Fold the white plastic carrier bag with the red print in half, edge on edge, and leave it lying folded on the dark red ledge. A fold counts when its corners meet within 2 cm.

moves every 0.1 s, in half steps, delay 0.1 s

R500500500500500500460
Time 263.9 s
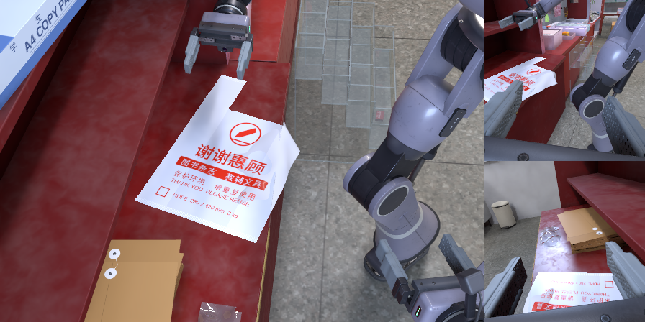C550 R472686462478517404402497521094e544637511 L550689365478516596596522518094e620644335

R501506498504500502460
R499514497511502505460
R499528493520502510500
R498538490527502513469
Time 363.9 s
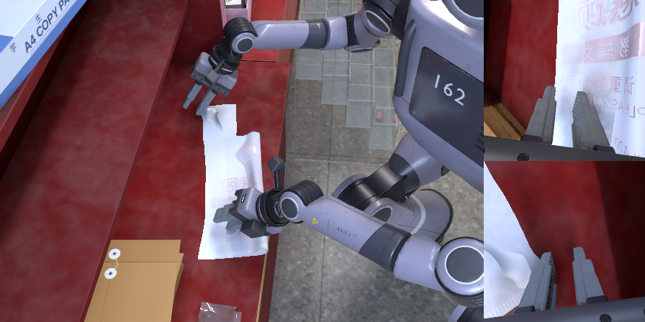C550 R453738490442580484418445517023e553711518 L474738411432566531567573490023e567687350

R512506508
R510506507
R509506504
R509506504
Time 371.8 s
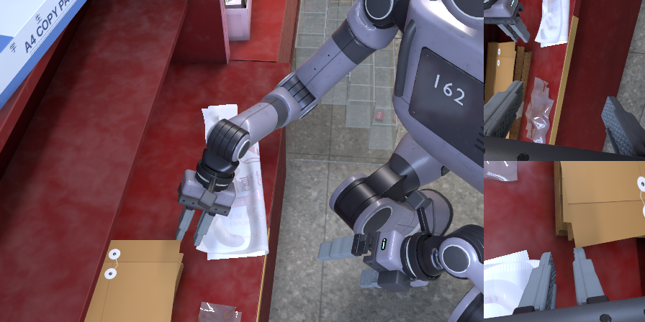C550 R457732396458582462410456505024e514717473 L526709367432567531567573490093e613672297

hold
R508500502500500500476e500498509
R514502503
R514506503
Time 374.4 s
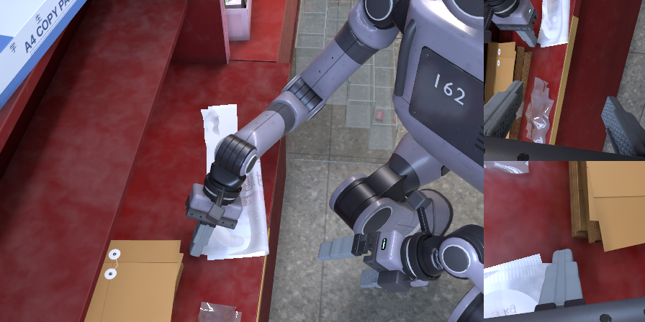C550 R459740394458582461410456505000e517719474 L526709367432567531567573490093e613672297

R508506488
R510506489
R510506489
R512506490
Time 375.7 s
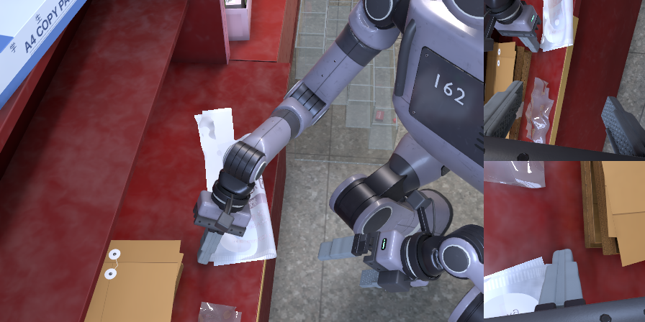C550 R463740390458582461410456505000e519720471 L526709367432567531567573490093e613672297

R503502499 L494508508499498497460
R503496499 L485516517500494496460
R500492500 L472526529500490491460e448514519
R500490500 L465530534500488491500
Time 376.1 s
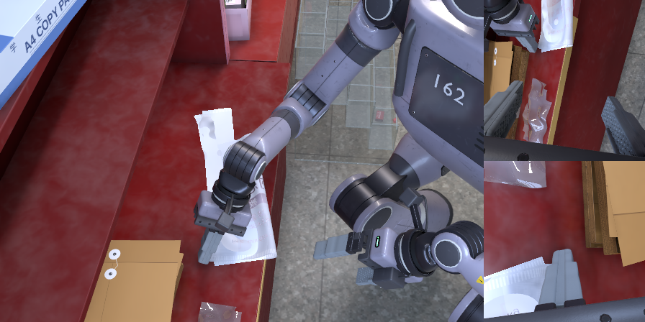C550 R463740390458582461410456505000e518720471 L523712370433569528570571493075e607675300

R500488500499500497500e490494502 L462534539499488488464
R501486498497498496500 L463534538501488489500
R501484498494498490500 L463532538500488491500
R504484496491498487500 L462534539500488491500
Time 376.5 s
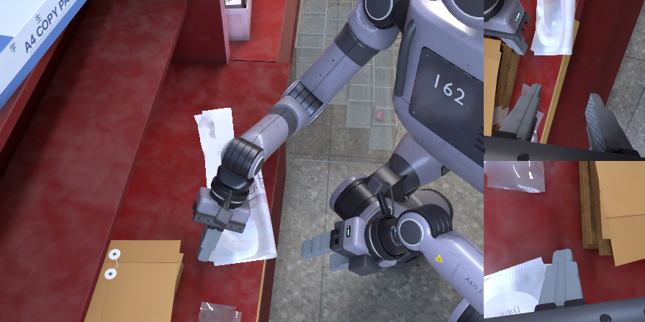C550 R464738390460582460409458505000e517719471 L516719378436573523575566499042e596678306

R513486488490498484500 L462534539499486488500e442514549
R520492483491498482500 L463534538499486488500e446512549
R521498486489498481500 L464534536501488489500e453512550
R519504489490498484500 L466536532500490491500
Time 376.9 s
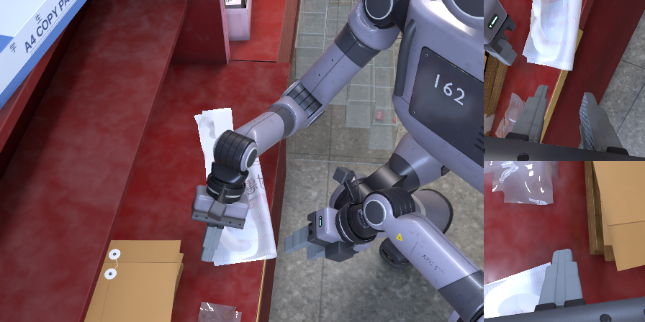C550 R467735387472583452404472506000e517719469 L507727387441579517580559506039e582682318

R514510494492498489500 L466538528
R511514496495498493500 L469540522
R505514498 L473534513500498500500
R501508498 L480524508
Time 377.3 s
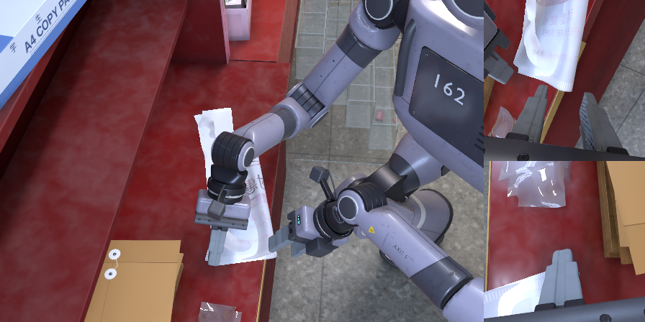C550 R469737386478583448403478506000e519720469 L501734392442580515582557509039e578686327

L489512504
R500502500
hold
hold
R499504502 L497506501500502500500
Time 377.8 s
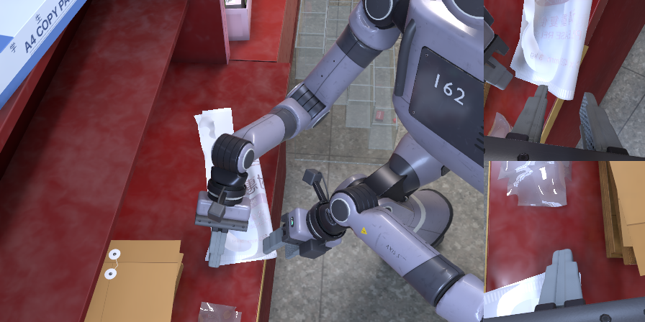C550 R469738386478583448403478506000e519720469 L499736392442580515582557509039e577687328

R499508502 L495512502
R498510504 L492516503
R499508502 L487516503
R499508502 L487514503e494500508
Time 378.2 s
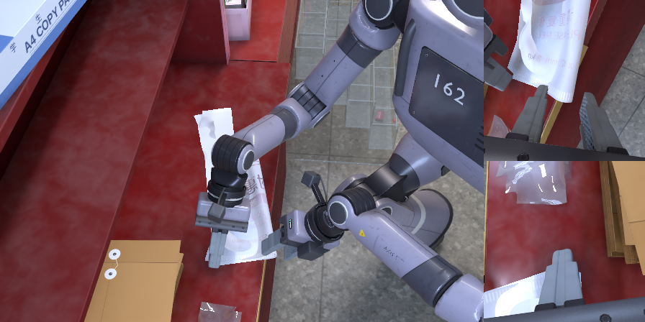C550 R469739386478583449403478506000e519720470 L498738392443580515582557508039e577688330

R500508500 L490510502e496498504
R500506500 L496506500499500502500e496500503
R500504500 L497506501
hold
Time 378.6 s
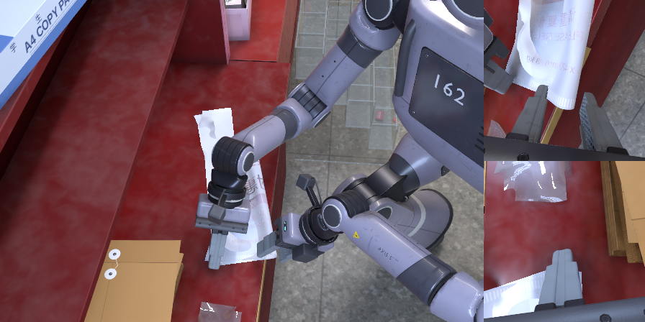C550 R469740386477583448403477506000e520721470 L496740393442580515582557508039e576688330

hold
hold
L500500500500500500497
hold
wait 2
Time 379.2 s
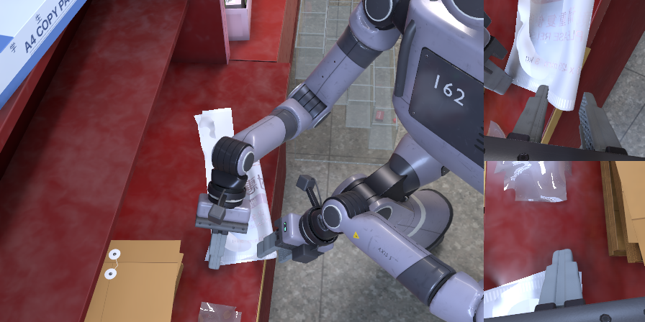C550 R469740386477583448403477506000e520721470 L496741393442580515581558508036e576688331

L500500500500500500497
hold
L500500500500500500497
hold
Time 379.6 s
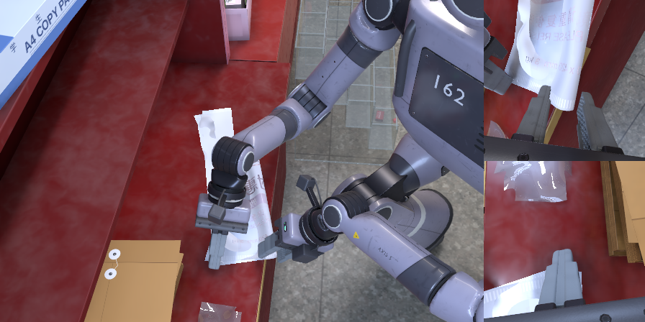C550 R469740386477583448403477506000e520721470 L496741393442580515581558508030e576688330

L500500500500500500497
hold
L500500500500500500497
hold
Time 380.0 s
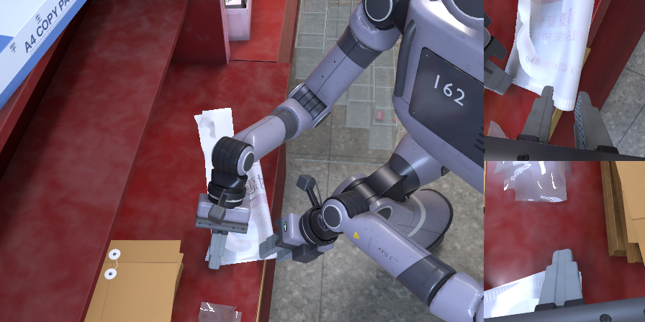C550 R469740386477583448403477506000e520721470 L496741393442580515581558508024e576688330

L500502500500500500497
hold
L500500500501500498497
hold
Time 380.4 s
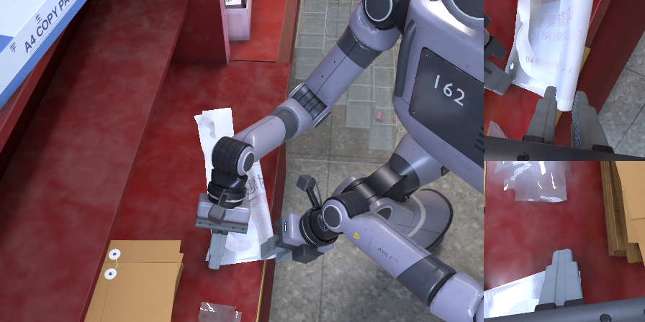C550 R469740386477583448403477506000e520721470 L496741393442580515582557508018e576688330

L498500499500500500497
hold
L500502500500500500497
hold
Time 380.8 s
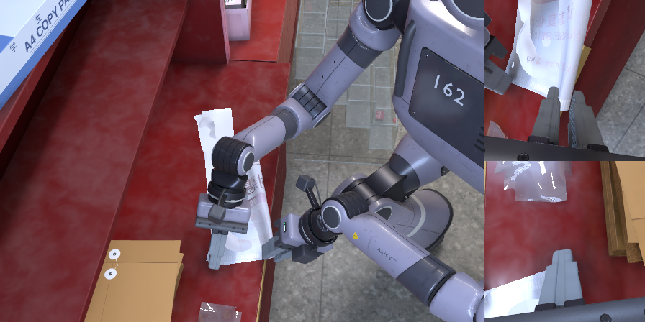C550 R469740386477583448403477506000e520721470 L496741393442580515581557508013e576688331

L500500500500500500497
hold
L500500500500500500497
hold
